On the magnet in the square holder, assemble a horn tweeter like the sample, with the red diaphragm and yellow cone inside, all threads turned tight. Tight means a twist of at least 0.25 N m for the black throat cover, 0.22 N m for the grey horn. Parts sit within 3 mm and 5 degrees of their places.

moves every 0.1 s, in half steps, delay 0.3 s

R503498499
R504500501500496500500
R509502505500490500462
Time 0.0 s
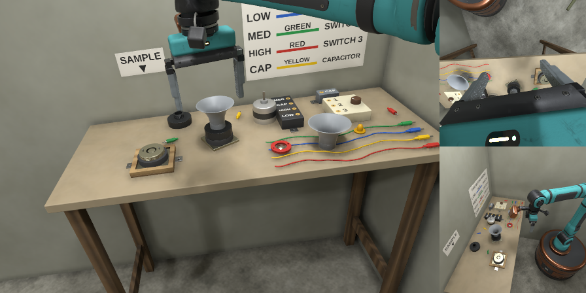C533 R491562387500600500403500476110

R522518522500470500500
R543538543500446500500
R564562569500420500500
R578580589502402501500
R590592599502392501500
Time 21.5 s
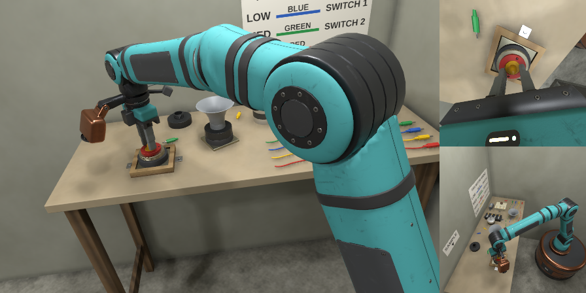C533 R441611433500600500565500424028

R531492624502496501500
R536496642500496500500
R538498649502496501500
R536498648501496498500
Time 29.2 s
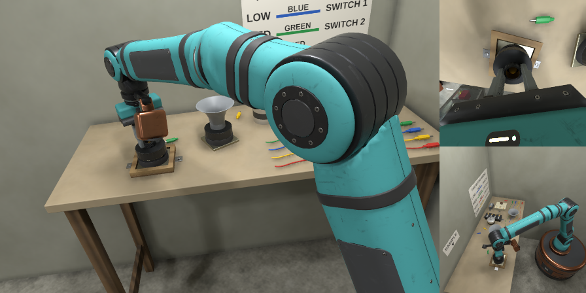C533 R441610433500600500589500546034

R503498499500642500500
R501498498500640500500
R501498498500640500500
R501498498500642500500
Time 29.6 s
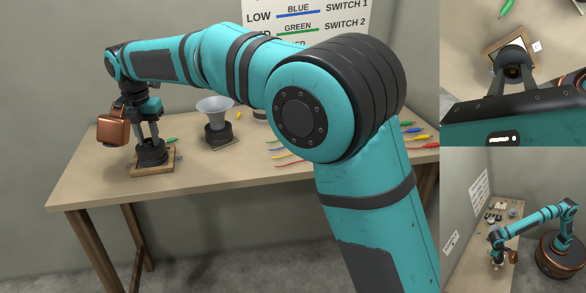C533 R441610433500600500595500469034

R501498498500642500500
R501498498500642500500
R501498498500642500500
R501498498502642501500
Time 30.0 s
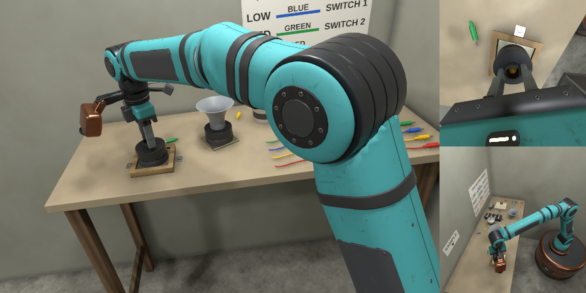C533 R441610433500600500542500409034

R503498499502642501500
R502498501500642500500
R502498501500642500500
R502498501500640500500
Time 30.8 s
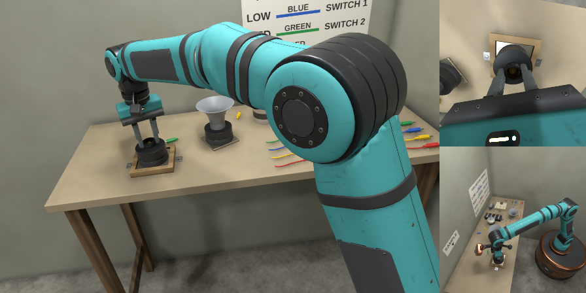C533 R441610433500600499402500478034

R503498499501642498500
R503498499500642500500
R503498499500642500500
R503498499500642500500
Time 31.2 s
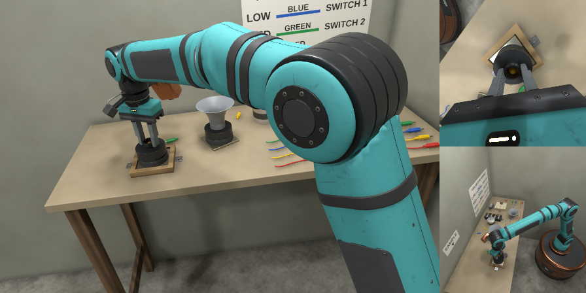C533 R441610433500600500418500558034

R503498499498642499500
R503498499498642499500
R503498499498626499500
R503498499498548499500
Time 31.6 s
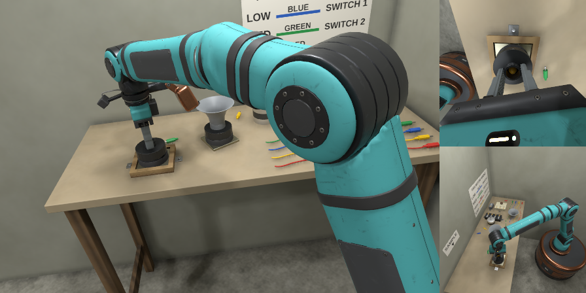C533 R441610433500600500478500598034

R503498499500458500510
R503498499500390500500
R503498499500364500500
R503496499500358500500
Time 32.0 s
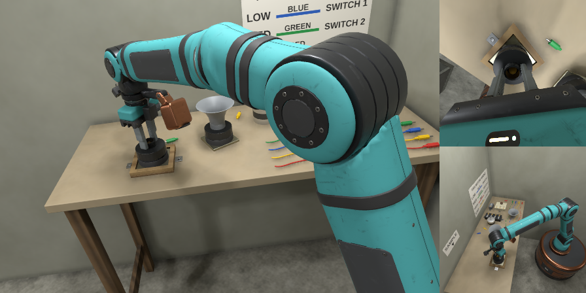C533 R441610433500600500544500590034

R503496499500358500500
R503496499500358500500
R503496499500358500500
R503498499502358501500
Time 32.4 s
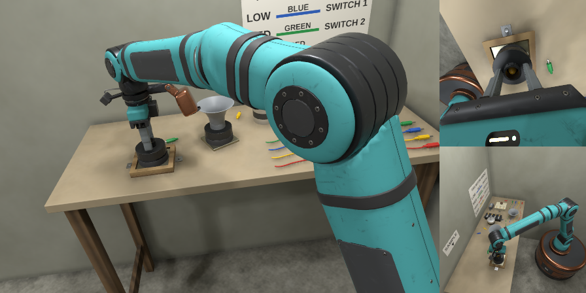C533 R441611433500600500479500598044

R503496497502358501500
R503496497502358501500
R503496499500358500500
R503498499500358500500
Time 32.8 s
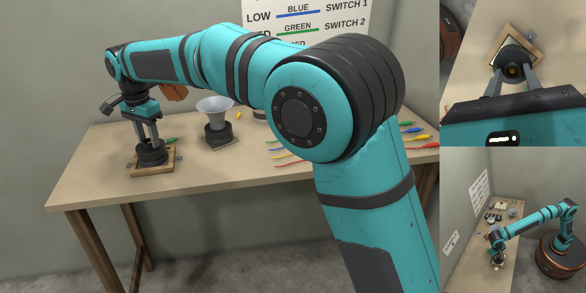C533 R441611433500600499413501550044

R503498499499358502500
R501496498499358502500
R503496499499358502500
R503496499500358500500
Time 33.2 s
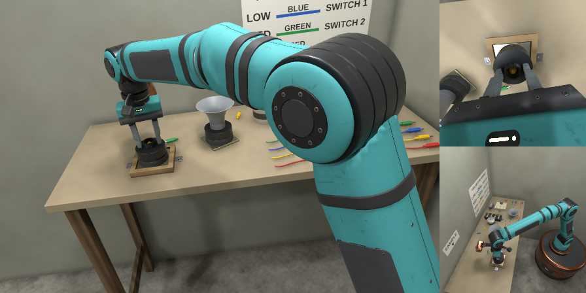C533 R441611433501600500405501469044

R503498499500358500500
R503496499499360502500
R503496499499360502500
R503496499499360502500
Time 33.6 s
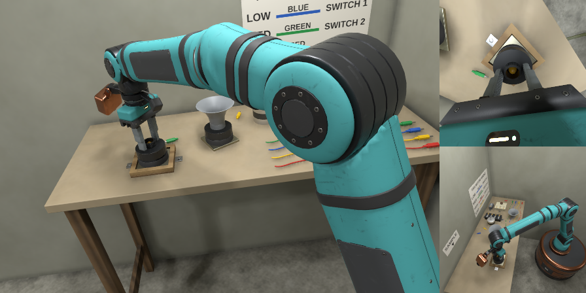C533 R441611433500600500460500409044

R503496499500358500500
R501498498500358500500
R502498501500358500500
R503498499500358500500
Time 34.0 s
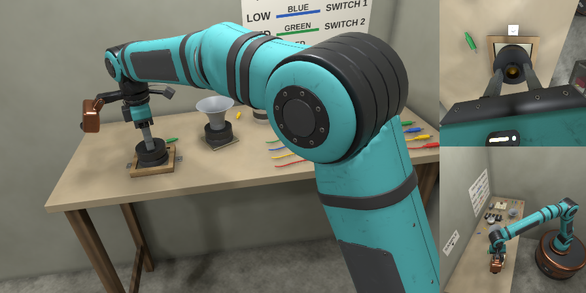C533 R441610433500600500540500409044

R503496499501358498500
R501496498501358498500
R501496498501366498500
R503498499498406499500
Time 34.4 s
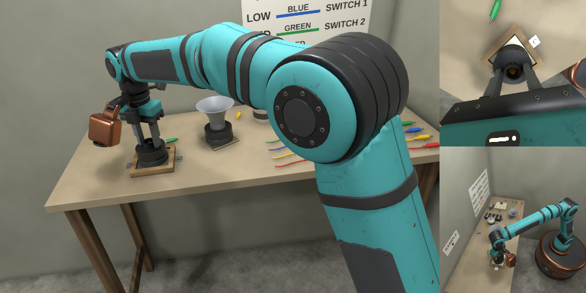C533 R441611433499600500598501479044

R503498499500450500500
hold
hold
R503496499
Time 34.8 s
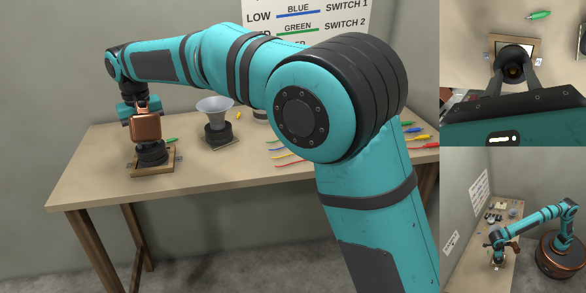C533 R441611433500600500588500547044

hold
R503496499500526500460
R503496499500570500460
R503496499500612500460
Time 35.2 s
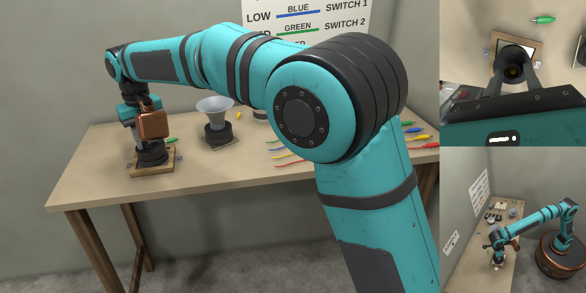C533 R441611433500600500586500550044

R503498499500634500490
R503498499500640500490
R503498499500642500490
R503498499500642500500
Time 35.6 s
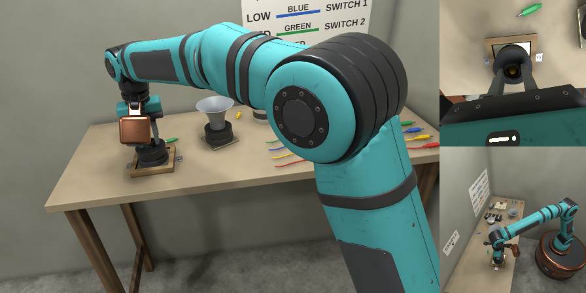C533 R441611433500600500599500511034

R503496499500642500500
R503496499500642500500
R503496499500642500500
R503496499500642500500
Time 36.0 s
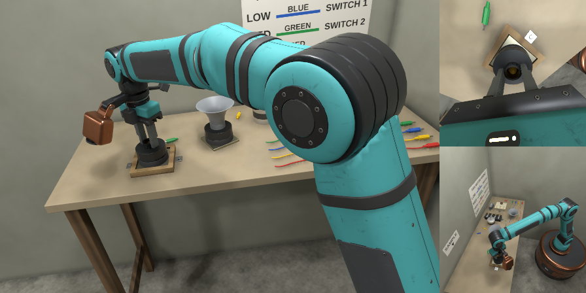C533 R441611433500600500575500434034

R503496499500642500500
R503496499500642500500
R503496499500642500500
R503496499500640500500
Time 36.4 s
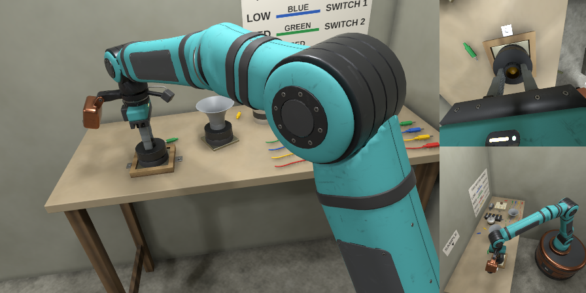C533 R441611433500600500501500400034

R503496499500640500500
R503496499500642500500
R503496499500642500500
R503496499500642500500
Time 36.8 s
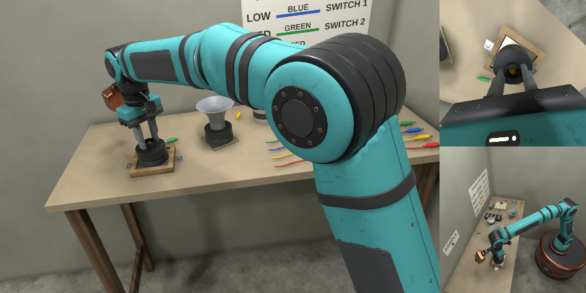C533 R441611433500600500426500432034

R503496499500642500500
R503496499500642500500
R503496499500642500500
R503496499500642500500
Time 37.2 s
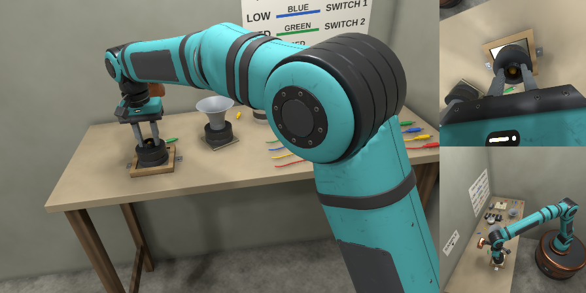C533 R441611433500600500402500520034

R503496499500642500500
R503496499500640500500
R503496499500640500500
R503496499500642500500
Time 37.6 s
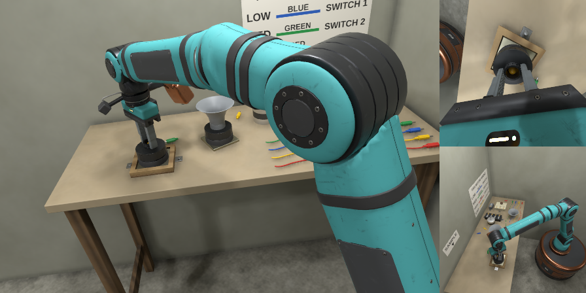C533 R441611433500600500441500581034

R503496499500642500500
R503496499500592500500
R503496499500502500500
R503496499500420500510
